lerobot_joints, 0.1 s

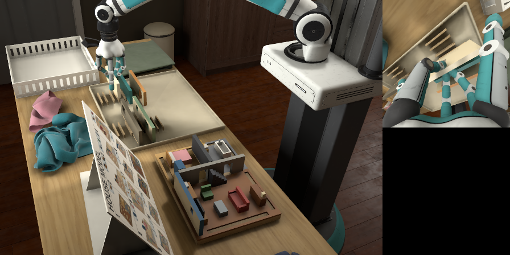R joints 33 60 60 0 60 144, 644 -384 112, 0 0 -100, -100 -4 0, 9, tips 0 -13 146, 101 -33 139, 7 10 146, -7 10 146, -101 -33 139. Torso joints 683. Base. Camera 920 954 867, -34 -73 -60, -92 40 3
{"j1.pos": 33.4, "j2.pos": 60.1, "j3.pos": 59.6, "j4.pos": 0.3, "j5.pos": 60.0, "j6.pos": 144.2, "grip.pos": 5, "thumb_x.pos": 0.0, "thumb_y.pos": -12.6, "thumb_z.pos": 145.8, "index_x.pos": 101.2, "index_y.pos": -32.9, "index_z.pos": 139.0, "middle_x.pos": 6.5, "middle_y.pos": 10.1, "middle_z.pos": 146.1, "ring_x.pos": -6.8, "ring_y.pos": 10.1, "ring_z.pos": 145.6, "little_x.pos": -101.2, "little_y.pos": -32.8, "little_z.pos": 138.8, "t1.pos": 682.9, "forward.pos": 0.0, "left.pos": 0.0, "turn_left.pos": 0.0}

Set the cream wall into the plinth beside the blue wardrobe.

{"j1.pos": 32.9, "j2.pos": 55.7, "j3.pos": 61.7, "j4.pos": 0.3, "j5.pos": 62.4, "j6.pos": 138.3, "grip.pos": 0, "thumb_x.pos": 0.0, "thumb_y.pos": 2.0, "thumb_z.pos": 137.1, "index_x.pos": 98.7, "index_y.pos": -31.4, "index_z.pos": 140.8, "middle_x.pos": -1.0, "middle_y.pos": -1.5, "middle_z.pos": 138.4, "ring_x.pos": 0.2, "ring_y.pos": -0.8, "ring_z.pos": 137.9, "little_x.pos": -97.1, "little_y.pos": -31.4, "little_z.pos": 141.5, "t1.pos": 682.9, "forward.pos": 0.0, "left.pos": -0.1, "turn_left.pos": 0.0}
